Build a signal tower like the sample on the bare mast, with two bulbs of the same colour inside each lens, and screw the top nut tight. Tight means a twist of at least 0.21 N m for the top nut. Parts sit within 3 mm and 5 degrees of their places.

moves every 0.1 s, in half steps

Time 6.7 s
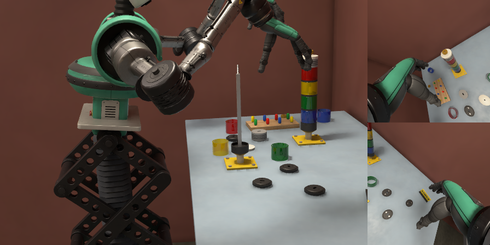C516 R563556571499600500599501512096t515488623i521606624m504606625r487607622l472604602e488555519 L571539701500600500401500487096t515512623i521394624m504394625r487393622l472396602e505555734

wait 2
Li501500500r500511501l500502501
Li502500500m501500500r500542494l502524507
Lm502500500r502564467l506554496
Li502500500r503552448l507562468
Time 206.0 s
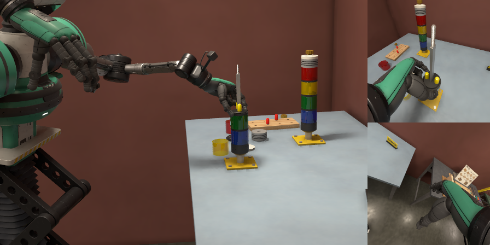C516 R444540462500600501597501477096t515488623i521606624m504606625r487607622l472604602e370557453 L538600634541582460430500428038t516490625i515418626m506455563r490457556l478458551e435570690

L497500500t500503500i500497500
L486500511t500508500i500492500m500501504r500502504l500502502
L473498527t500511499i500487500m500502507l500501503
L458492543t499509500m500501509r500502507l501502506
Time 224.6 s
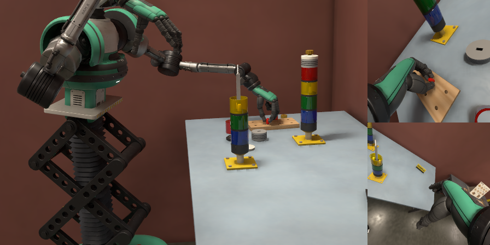C516 R480540566500600501597501477096t515488623i521606624m504606625r487607622l472604602e405557557 L577635731500600500407500538008t515465625i524442626m506442625r490460566l478461559e479581779

Lt500498500i500506500m500505500
Lt500496498i500502499m500501499
Lt500491496i499502498m500502498r500499498l501500499
Lt501488496i499502498m500502498r500500497l501500497
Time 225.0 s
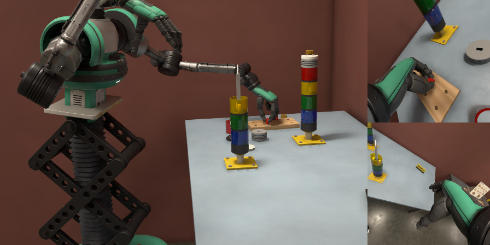C516 R480540566500600501597501477096t515488623i521606624m504606625r487607622l472604602e405557557 L577635731500600500407500538005t515463624i524443625m506443625r490460565l479461559e479581779

Lt501490497m500504498
Lt501492498i499505499r500500497
L500498500r500500497l501500498
L500490500l501500498
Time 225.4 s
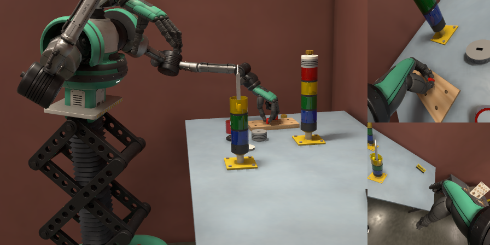C516 R480540566500600501597501477096t515488623i521606624m504606625r487607622l472604602e405557557 L577635731500600500407500538005t515463624i524443626m507443625r490460562l479461556e479581779

L498476499r500500497l500500498
L488448490500504500500l500500498
L471432479500508500500
L447444460500514500500r500499497l500499498e486478530
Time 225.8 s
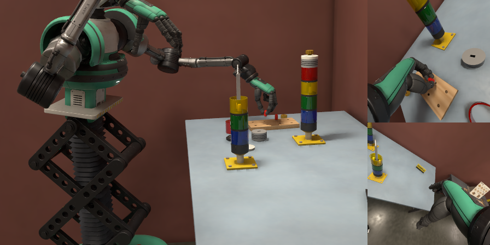C516 R480540566500600501597501477096t515488623i521606624m504606625r487607622l472604602e405557557 L573624728501600500409501541005t515463624i524443626m507443625r490460559l479460553e479578781

L424474444500518500500
L414492435502520501500
L411498435500522503500
L412498434499522502500r500499499l500499499
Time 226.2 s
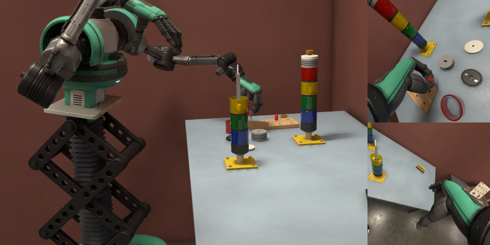C516 R480540566500600501597501477096t515488623i521606624m504606625r487607622l472604602e405557557 L556622715501600501416500554005t515463624i524443626m507443625r490459557l478460552e475577786

L412498434499522502500
L411498435499522502500
L417504441499520502500r499498499
L438522455499514502500
